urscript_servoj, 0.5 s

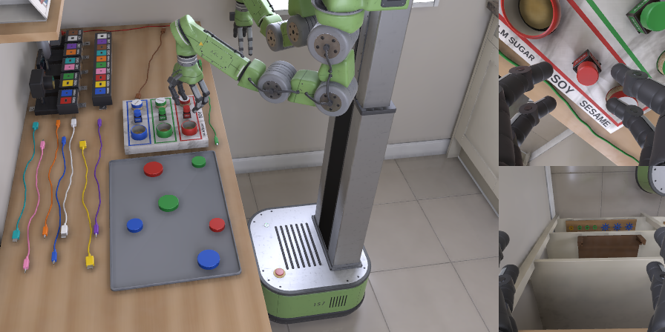R joints 73 -29 74 65 125 141 -38, 187 -543 -5, 0 0 -100, 0 100 0, 126, tips 18 -74 147, 18 74 147, -18 74 147, -18 -74 147. L joints -33 -10 83 41 63 -151 -127, 444 -45 81, 0 0 -100, 72 -69 0, 52, tips 19 34 147, 18 -34 147, -18 -33 146, -18 33 146. Torso joints 715. Base. Camera 551 1483 1157, -15 -74 -66, -98 17 3
servoj([1.2708, -0.5145, 1.2901, 1.1358, 2.1841, 2.4644, -0.6572]) # right
rq_move(0) # right
set_thumb([0.018, -0.074, 0.147]) # right
set_index([0.018, 0.074, 0.147]) # right
set_middle([-0.018, 0.074, 0.147]) # right
set_ring([-0.018, -0.074, 0.147]) # right
servoj([-0.5846, -0.1689, 1.4482, 0.7093, 1.1003, -2.6404, -2.2210]) # left
rq_move(151) # left
set_thumb([0.019, 0.034, 0.147]) # left
set_index([0.018, -0.034, 0.147]) # left
set_middle([-0.018, -0.033, 0.146]) # left
set_ring([-0.018, 0.033, 0.146]) # left
set_torso([0.715])
set_base([0.000, 0.000, 0.0000])

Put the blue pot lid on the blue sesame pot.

servoj([1.2708, -0.5252, 1.3194, 1.1159, 2.1859, 2.4620, -0.6554]) # right
servoj([-0.3469, -0.2088, 1.5668, 0.6297, 1.0992, -2.6431, -1.7859]) # left
rq_move(150) # left
set_middle([-0.018, -0.034, 0.146]) # left
set_torso([0.712])
